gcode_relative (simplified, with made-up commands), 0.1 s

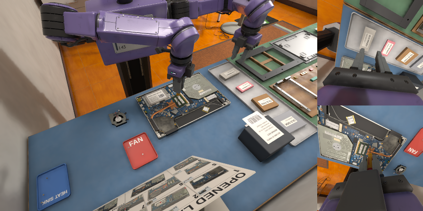R 443 95 940, 0 0 -100, 67 -74 0, 16. L 350 429 922, 0 0 -100, 93 37 0, 34. Base. Camera 846 -97 1390, -60 16 -78, 31 95 -4

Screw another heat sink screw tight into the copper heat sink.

T1 G91 G1 X0.0 Y0.0 Z0.0 A0.0 B0.1 C12.8 S0.4
